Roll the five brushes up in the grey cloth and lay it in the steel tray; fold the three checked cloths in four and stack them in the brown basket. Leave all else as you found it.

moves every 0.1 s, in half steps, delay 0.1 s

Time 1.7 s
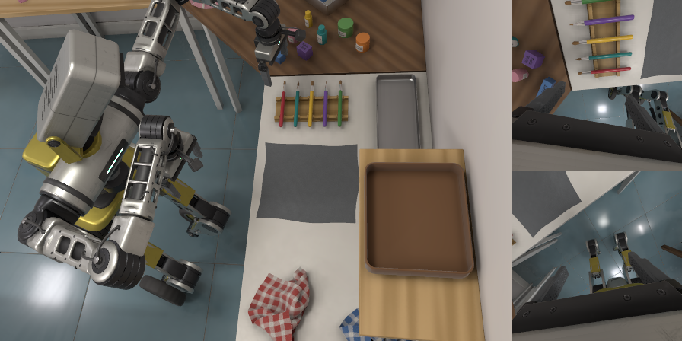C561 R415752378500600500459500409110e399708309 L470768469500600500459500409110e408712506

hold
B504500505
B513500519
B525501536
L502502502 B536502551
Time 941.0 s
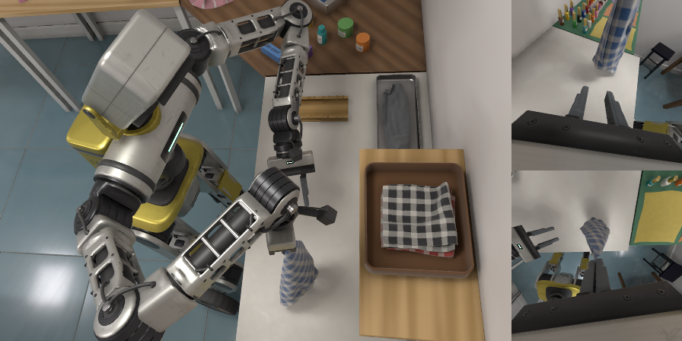C561 R478716321492600500509501400002e427670275 L483768359509561422400503491031e487726473

R498498501501534497500 L499498489493496499500
R501498502504534498500 L499498489493496499500
R501500502504534498500 L499498489493496499500
R501498502501534497500e488490499 L500498491493496499500
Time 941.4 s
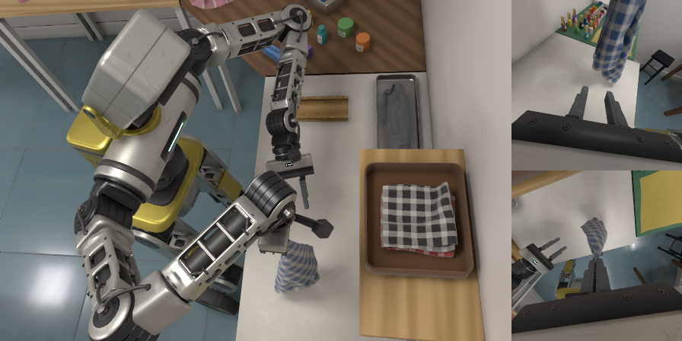C561 R478715321494600504483503402002e425670275 L483768356511557419401503488031e486729472

R499498503501532497500 L500496491493496499500
R501498502501532497500 L499496489493496499500
R502500499503534496500 L499498489493496499500
R500498500503534496500 L499498489493496499500
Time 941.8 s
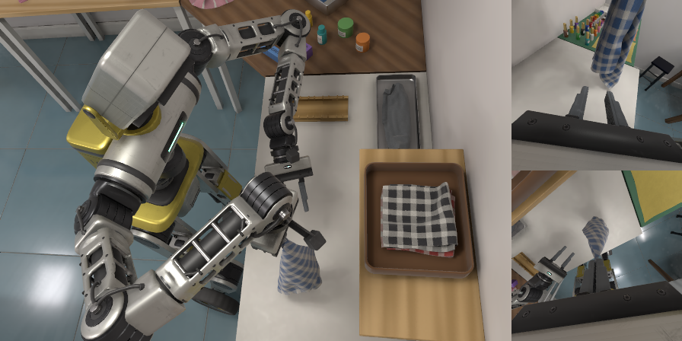C561 R478715321497600505459504409002e423668274 L483767354514553416401502485031e485733472

R499498503501532497500 L499498489493496499500
R501498502501532497500 L499498489493496499500
R501498502501534497500e489488501 L500498491493496499500
R500498500501534497500 L499498489493496499500
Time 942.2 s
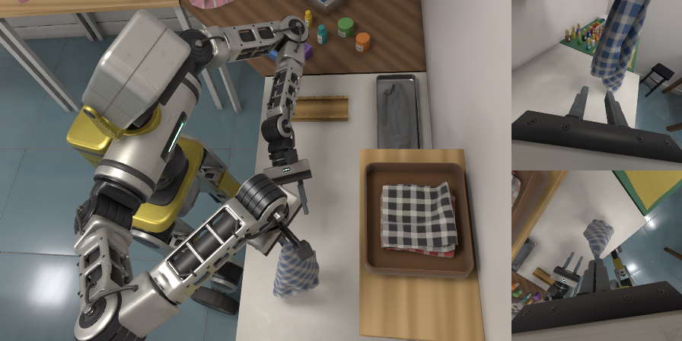C561 R478715322501600507438506422002e421667274 L482767352517548414402502482031e483737471

R501498502500534496500 L499498489493496499500
R501500502501532497500 L497498490494496501500
R501498502501530497500 L498498492494496501500
R500498500499530498500 L500496491493496499500
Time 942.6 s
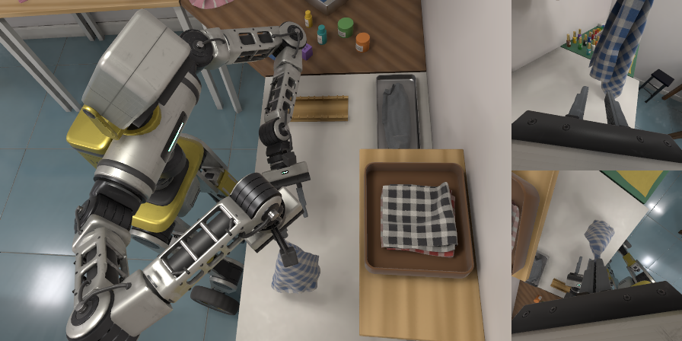C561 R478715322505600507420508440002e419665274 L482766350519544412402501479031e481741470

R500498500498528496500 L500498491493496499500
R501500502499524498500 L501500493
R501498502501520497500 L499500494497498499500
R500498500501516497500e493490504 L500498496496498500500
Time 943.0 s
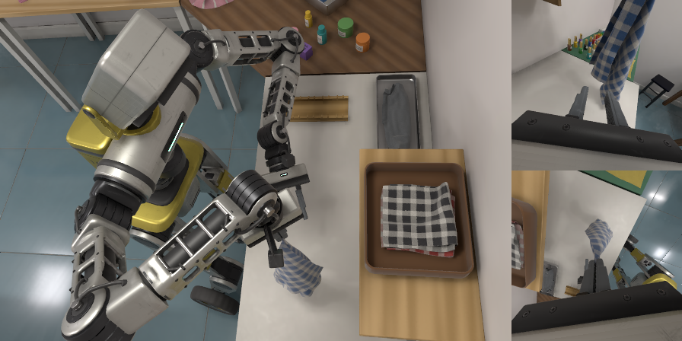C561 R478714322508600505410509457002e418664274 L482766348522540411403500477031e479744469

R498500501499514498500 L500498496496498500500
R499500503500512500500 L500500496497498499500
R500500500500508500500
R502500499500506500500
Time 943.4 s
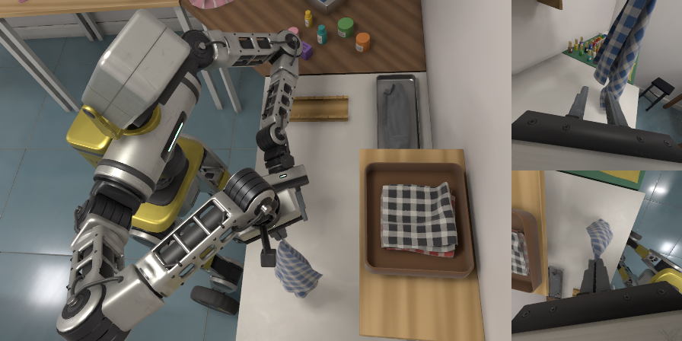C561 R478714322509599504406510466002e417662275 L482766347523537410403500475031e478747468

R500500500
hold
hold
hold
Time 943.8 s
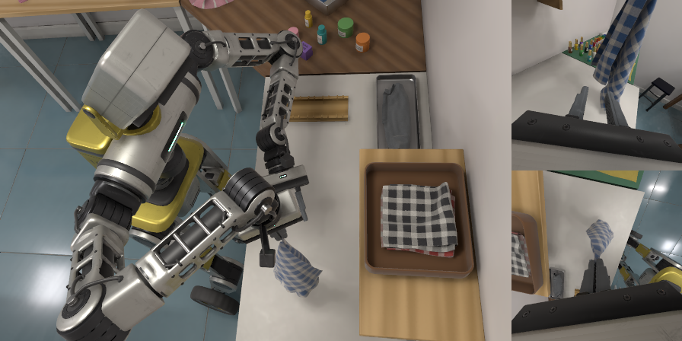C561 R478714322509599503406510468002e417662275 L482766347523537410403500475031e478747468

hold
hold
hold
hold
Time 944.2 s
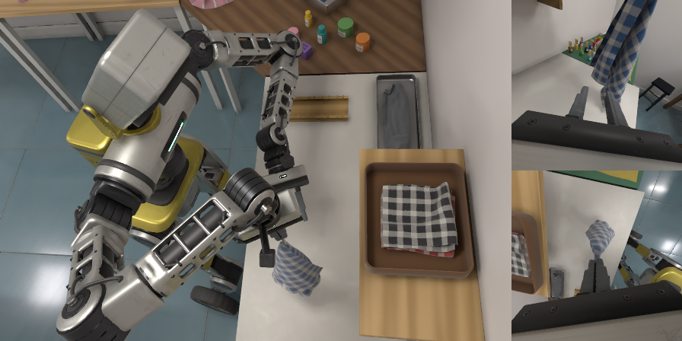C561 R478714322509599503406510467002e417662275 L482766347523537410403500475031e478747468

hold
hold
hold
hold
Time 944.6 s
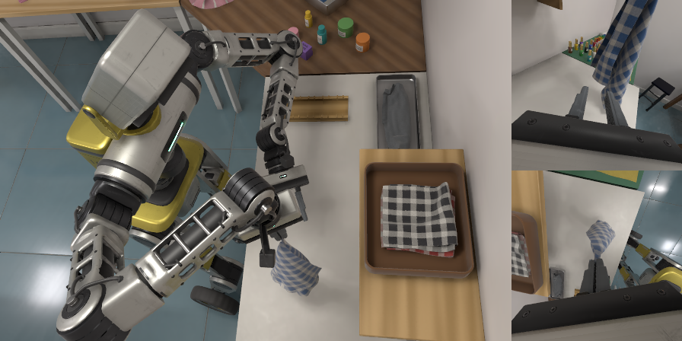C561 R478714322509599503406510467002e417662275 L482766347523537410403500475031e478747468

hold
hold
hold
hold
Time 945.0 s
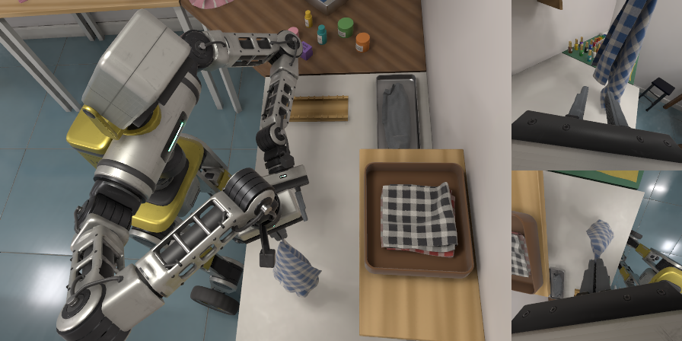C561 R478714322509599503406510467002e417662275 L482766347523537410403500475031e478747468

hold
hold
hold
hold
R500500500500498500500
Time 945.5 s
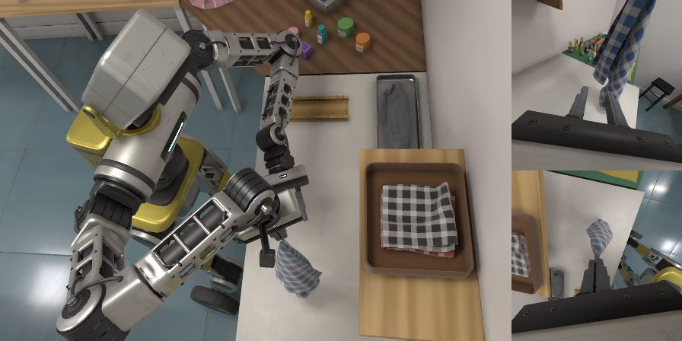C561 R478714322509599503406510467002e417662275 L482766347523537410403500475031e478747468

R500500500500494500500
R500498500500494500500 L500498500497500499500
R500498500500494500500 L502498499
R500500500500492500500 L502500499
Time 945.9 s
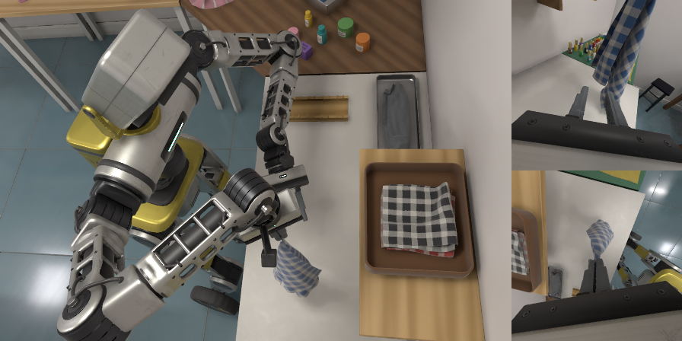C561 R478714322509599504407510464002e417662275 L482765347523537410403500475031e478747468

R500500500500488500500 L502500499
R500500500500486500500 L502500499498500501497
R500500500500486500500 L502500499497500499500
R500500500500484500500 L502500499
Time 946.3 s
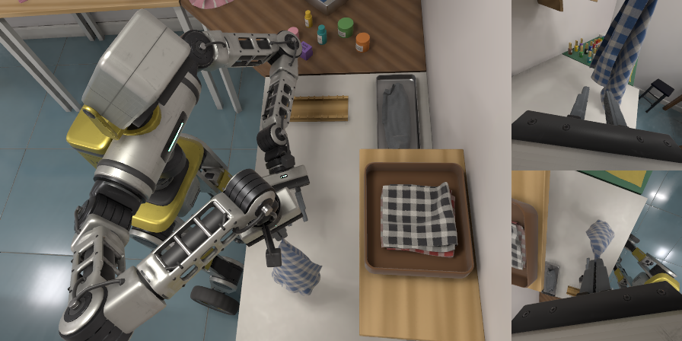C561 R478714322509599505411510455002e417663274 L482765347523536410403500475028e478747468

R500500500500482500500 L502500499497500499500
R500500500500480500500 L502500499
R500500500500478500500 L503500501
R500500500500478500500 L504500500497500499500
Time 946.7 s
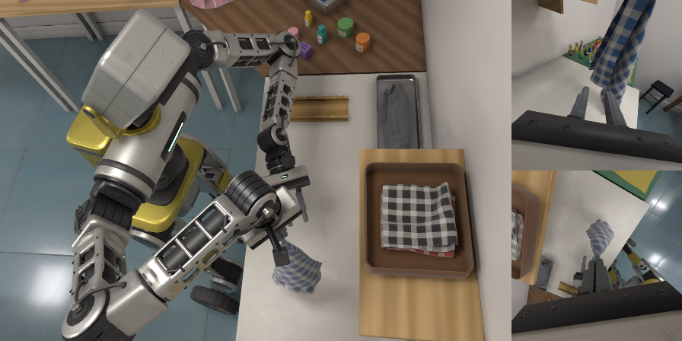C561 R478714322508599506420510441002e418665273 L483765346523534409403500475028e477748468

R500500500500476500500
R500500500500476500500e499502498 L504500498497500499500
R500500500500476500500
R500500500500476500500 L504500498
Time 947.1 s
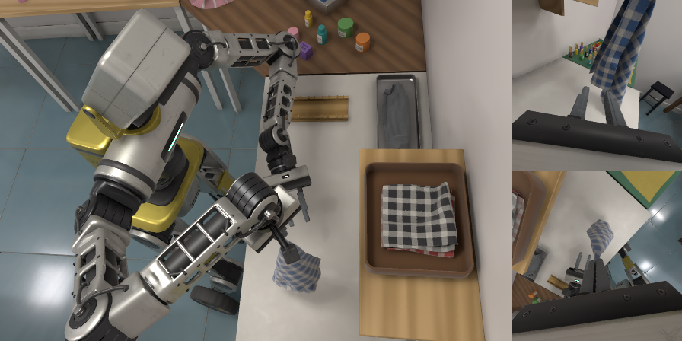C561 R478714322507599507431510428002e418666273 L484765346524532408403500475028e476748469

R500500500500476500500 L504500498497500499500
R500500500500478500500
R500500500500478500500 L502500499
R500500500500476500500 L504500500
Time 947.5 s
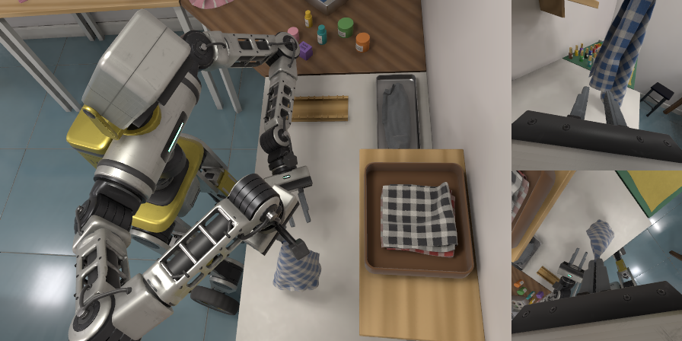C561 R478714322506599508443510419002e419667273 L484765346524531408403500475028e476749469

R500500500500476500500
R500500500500476500500 L503500501
R500500500500478500500 L504500498498500501500
R500500500500478500500e501500502 L504500498
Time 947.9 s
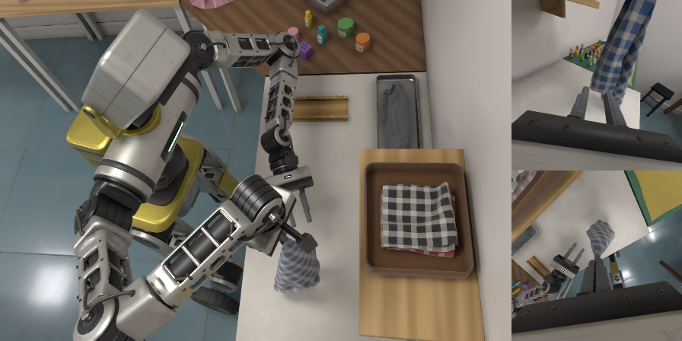C561 R478714322504599509460510409002e420669272 L485765346524531408403500475028e476748469

R500500500500478500500 L502500499
R500500500500478500500 L502500499
R500500500500480500500 L502500499
R500500500500482500500 L502500499e506492499
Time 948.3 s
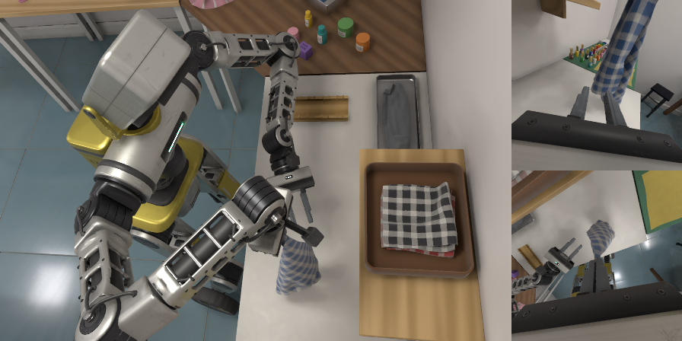C561 R478714322503599510474510404002e421669272 L486765346524531408403500475028e476749468

R500500500500484500500 L503500501
R500500500500486500500 L504500500
R500500500500488500500 L502500499
R500500500500490500500
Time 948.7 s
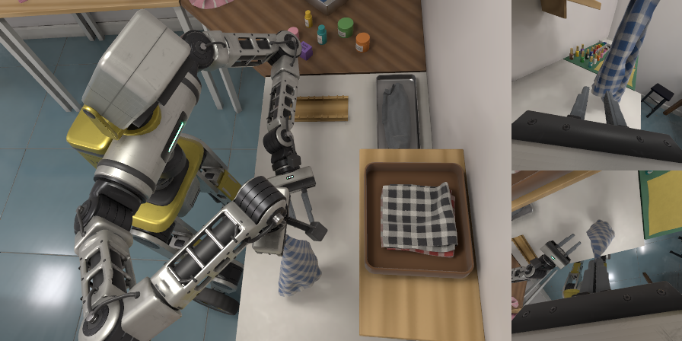C561 R478714322501599510485510402002e421670272 L486765345524531408403500475028e477747468

R500500500500492500500
R500500500500494500500
R500500500500494500500 L502500499
hold
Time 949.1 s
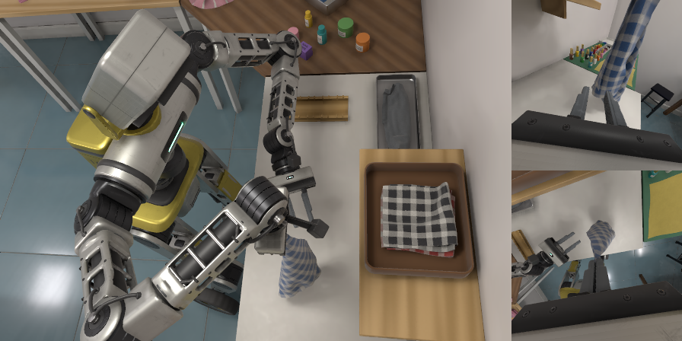C561 R478714322501599510491510401002e422671272 L486765345524531408403500475028e477747468

hold
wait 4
L498502496
L498504492500500500497
L500506487
